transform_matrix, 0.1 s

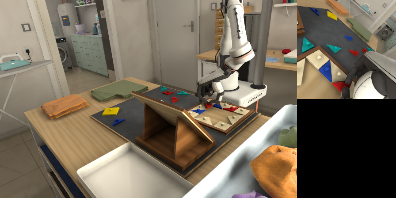R 463 173 33, 0 1 -100, 23 -97 -1, 0, tips 24 50 154, 26 81 156, 9 63 94, -14 59 84, -31 58 76. Base. Camera 1251 775 510, -53 -75 -40, -79 61 -10
matrix: 0.974 0.228 0.000 0.463 0.228 -0.974 0.010 0.173 0.002 -0.009 -1.000 0.033; gripper: 0.000; thumb: 0.024 0.050 0.154; index: 0.026 0.081 0.156; middle: 0.009 0.063 0.094; ring: -0.014 0.059 0.084; little: -0.031 0.058 0.076
base: 0.000 0.000 0.000

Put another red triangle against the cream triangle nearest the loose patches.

matrix: 0.972 0.233 0.000 0.462 0.233 -0.972 0.009 0.169 0.002 -0.009 -1.000 0.025; thumb: 0.025 0.053 0.153; index: 0.027 0.077 0.155; little: -0.030 0.058 0.077
